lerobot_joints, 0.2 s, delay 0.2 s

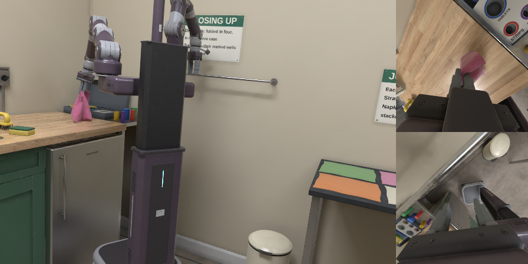R joints 61 -12 11 131 0 50 -152, 171 -389 1273, 0 0 -100, -100 -1 0, 54. L joints -9 60 -9 86 -20 32 -7, 602 142 1090, 24 14 -96, -51 -82 -25, 9. Torso joints 905. Base. Camera -1449 762 1270, 78 -59 -18, -59 -80 9
{"right_j1.pos": 61.2, "right_j2.pos": -12.2, "right_j3.pos": 11.0, "right_j4.pos": 131.0, "right_j5.pos": -0.1, "right_j6.pos": 50.3, "right_j7.pos": -151.6, "right_grip.pos": 57, "left_j1.pos": -9.2, "left_j2.pos": 60.2, "left_j3.pos": -9.1, "left_j4.pos": 86.0, "left_j5.pos": -20.3, "left_j6.pos": 31.7, "left_j7.pos": -7.2, "left_grip.pos": 9, "t1.pos": 905.1, "forward.pos": 0.0, "left.pos": 0.0, "turn_left.pos": 0.0}

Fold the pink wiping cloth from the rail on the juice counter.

{"right_j1.pos": 61.2, "right_j2.pos": -12.2, "right_j3.pos": 11.0, "right_j4.pos": 131.0, "right_j5.pos": -0.1, "right_j6.pos": 50.3, "right_j7.pos": -151.6, "right_grip.pos": 57, "left_j1.pos": -10.9, "left_j2.pos": 62.0, "left_j3.pos": -9.6, "left_j4.pos": 82.3, "left_j5.pos": -29.2, "left_j6.pos": 31.7, "left_j7.pos": -13.7, "left_grip.pos": 5, "t1.pos": 905.1, "forward.pos": 0.0, "left.pos": 0.0, "turn_left.pos": 0.0}
